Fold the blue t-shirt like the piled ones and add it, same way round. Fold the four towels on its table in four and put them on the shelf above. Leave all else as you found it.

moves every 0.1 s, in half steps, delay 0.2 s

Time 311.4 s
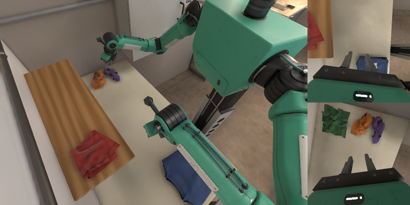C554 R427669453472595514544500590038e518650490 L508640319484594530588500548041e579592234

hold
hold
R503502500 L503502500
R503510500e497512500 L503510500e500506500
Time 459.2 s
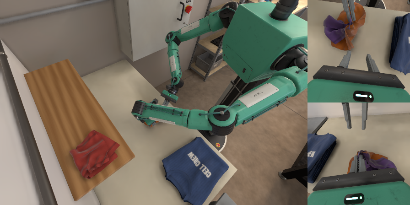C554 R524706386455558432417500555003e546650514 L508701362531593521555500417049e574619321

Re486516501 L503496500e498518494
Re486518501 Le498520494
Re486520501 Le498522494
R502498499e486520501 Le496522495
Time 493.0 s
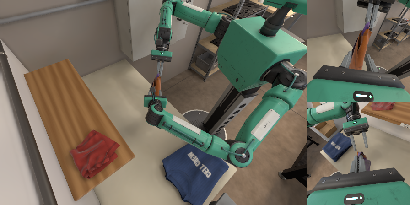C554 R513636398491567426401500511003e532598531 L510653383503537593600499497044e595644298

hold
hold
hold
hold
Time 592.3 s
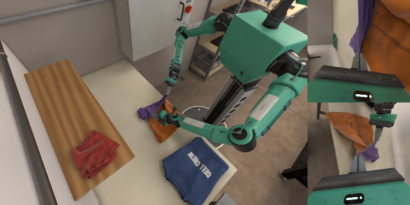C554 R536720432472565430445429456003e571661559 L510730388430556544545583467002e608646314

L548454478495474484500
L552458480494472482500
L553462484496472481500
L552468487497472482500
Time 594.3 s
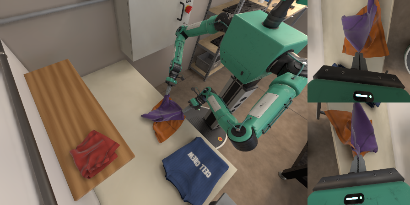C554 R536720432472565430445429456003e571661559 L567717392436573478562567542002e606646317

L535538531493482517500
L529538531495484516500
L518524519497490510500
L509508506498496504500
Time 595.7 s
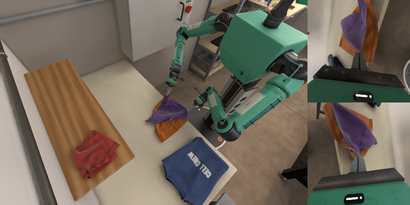C554 R537723433471564428446427457003e574663559 L577729402428560465544579544002e606665334

R512524506500500503500 L510530507496506508500e538540502
R510524507 L506530505495506506500e540538504
R510522510 L505530506495504506500e539536506
R510522510 L502530506496504508500e539536506
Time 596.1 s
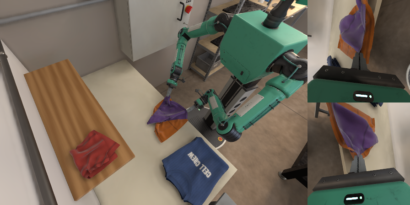C554 R539729434470562428448426458003e578665560 L578736404424555466542582539002e613673336

R507520510 L501530504496504508500e536532506
R506512505 L501518502e524518502
hold
hold
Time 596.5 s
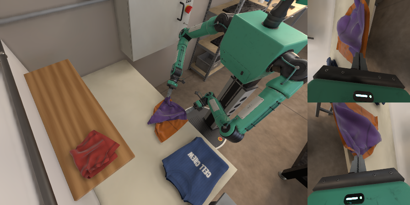C554 R540733436470562428448426458003e580666560 L578742405421551466539585536002e621679337

hold
hold
hold
R500498497
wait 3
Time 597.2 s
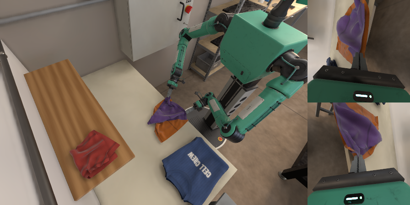C554 R540733436470562428448426458003e580666560 L578742405421551466539585536002e621679337

R504500499 L511498505498500501500e510510503
R506502501498500501500 L519496509497498502500e519518509
R507502500 L523496511498496504500e524522512
R507504500 L520496510496496505500e525522514
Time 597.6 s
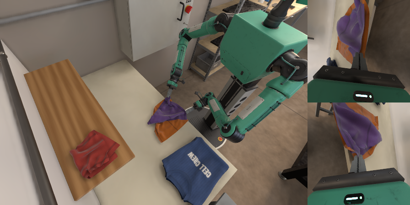C554 R540734436470562428448426458003e580667560 L579742405421550466539585535002e623681338

R507506500 L515504507495496506500e523524515
R507506500 L507510503493496510500e520522518
R506506498 L502516499491498511500e520518518
R506504498 L500518497491500509500e522516514
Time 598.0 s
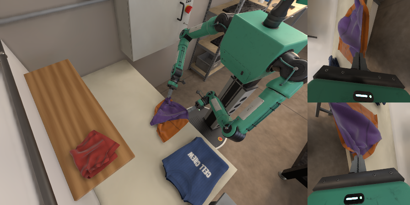C554 R541735436470562427448425458003e581667560 L582742407420547463535587534002e627685340

R504504499 L498518497493502507500e520514510
R504504499 L498518497493500507500e518514512
R502504499 L493516493491500509500e515512511
R502504499 L491514491491500509500e514512509
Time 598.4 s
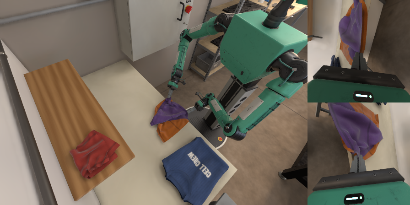C554 R542736436470562427448425458003e582668560 L582746407417538459529592528002e632689344

L494506495
hold
hold
hold
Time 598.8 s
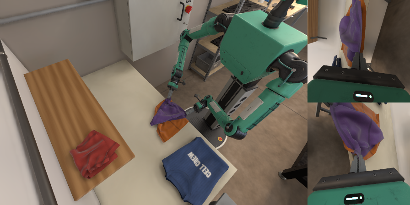C554 R542737436470562427448425458003e582669559 L580748406416533458524594524002e634691346

L499510496500500500510e510504503
L499518496500500500509e518508504
L510514500e524512505
L519502506e525512504
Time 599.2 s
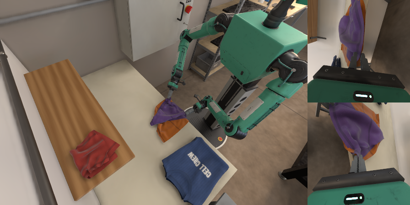C554 R542737436470562427448425458003e582669559 L580751406416533457525594524012e636692346

L525496511e525512504
L523492511e522510504
L515494507e514506502
Le506502501
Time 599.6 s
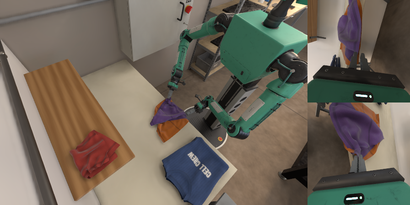C554 R542737436470562427448425458003e582669559 L584751408416533458525594524011e641694347

hold
hold
L505482494503502498503
L509466489509506491496
L508460487512506489500
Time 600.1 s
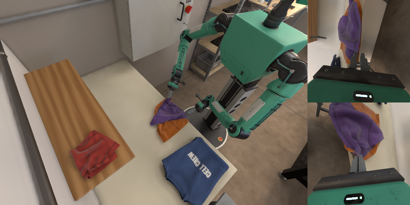C554 R542737436470562427448425458003e582669559 L584750408416533458525594524011e642695347

L507462485512506489495
L507466483513508488500
L506470478517510486500e498468440
L500476473517506483500e497464441
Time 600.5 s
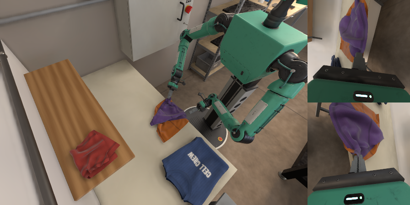C554 R542737436470562427448425458003e582669559 L586742405417544465534589531000e643690335

L491484467516504481500
L485490466514502482500
L483494466513502483500
L478496466510502483500
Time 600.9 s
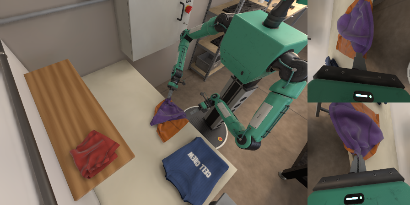C554 R542737436470562427448425458003e582669559 L585738399422558475547579539000e643682323

L477498468510502483500
L476504470513502483500
L476512473514500485500e492470469
L476520473512500486500
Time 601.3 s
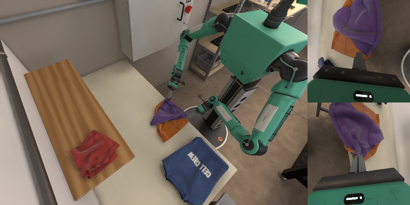C554 R542737436470562427448425458003e582669559 L581737393429568480555571544000e643677317

L479524478509500489500
L488516487505500494500
hold
hold
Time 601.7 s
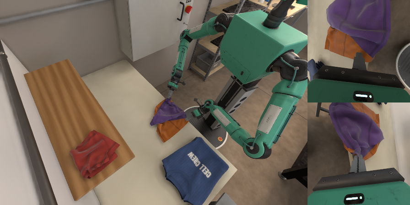C554 R542737436470562427448425458003e582669559 L575741387437576487562560550000e641672312

L503498500500500500500
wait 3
L500500500
hold
hold
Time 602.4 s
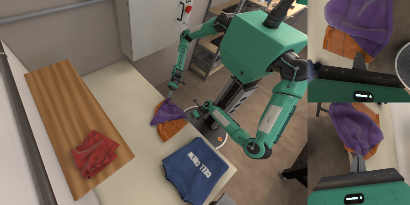C554 R542737436470562427448425458003e582669559 L575742387438577487563559551000e641672312

L502500499
L498500497
L494500492
L491498491
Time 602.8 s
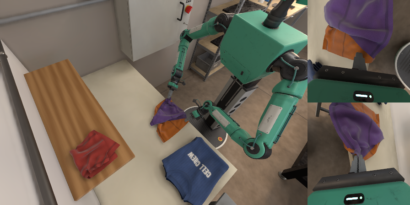C554 R542737436470562427448425458003e582669559 L574743387437577487563559550000e641672312

L491500491
L494500492
L494498492
L494498492
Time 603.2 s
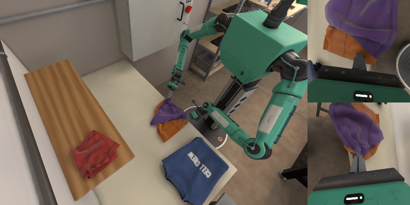C554 R542737436470562427448425458003e582669559 L572743385437577487563559551000e641671311

L493500493
L493500493
L493500493
hold
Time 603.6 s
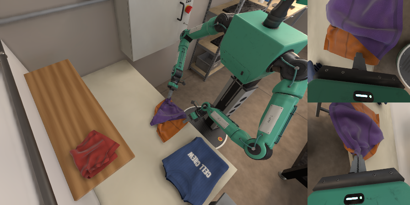C554 R542737436470562427448425458003e582669559 L571743384437577487563559551000e641671310

L500500497
hold
hold
hold
L504492502505498486500
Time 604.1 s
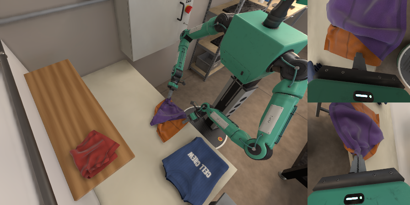C554 R542737436470562427448425458003e582669559 L570743383437577487563559551000e641670310

L507486507507494473510
L506486508510494466507
L509492509510494466500
L507494507511494467503
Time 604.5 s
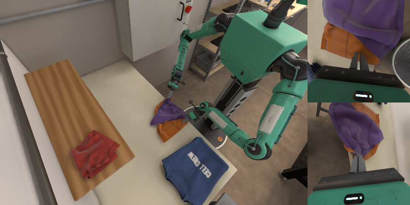C554 R542737436470562427448425458003e582669559 L570741384451587490570546555005e637668310

L510496507510494466500
L509500506510496466500e468482503
L510506507510498466500
L509510506510498466500
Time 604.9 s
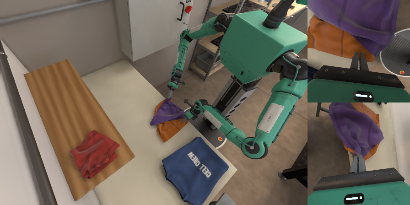C554 R542737436470562427448425458003e582669559 L572741385474596495576524560006e631665310

L509510506509498469500
L508506504506498481500
hold
hold
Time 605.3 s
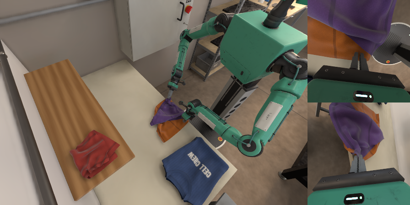C554 R542737436470562427448425458003e582669559 L573743387495600501578503562006e627664312

hold
L502500499
hold
L502502499
hold
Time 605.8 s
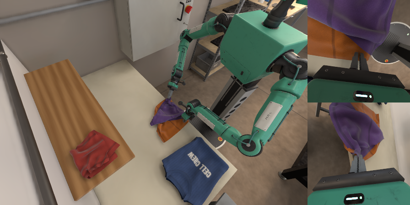C554 R542737436470562427448425458003e582669559 L573743387495600501578503563006e627664312

hold
L500500500
L498502497
L495502494
L494502492
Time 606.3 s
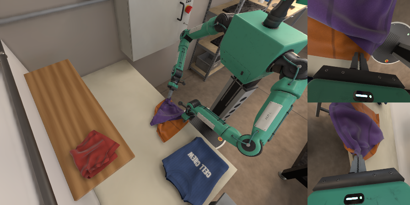C554 R542737436470562427448425458003e582669559 L573744386495600501578503563006e627664312

L494500492
L494500492
L493500490
L494502492
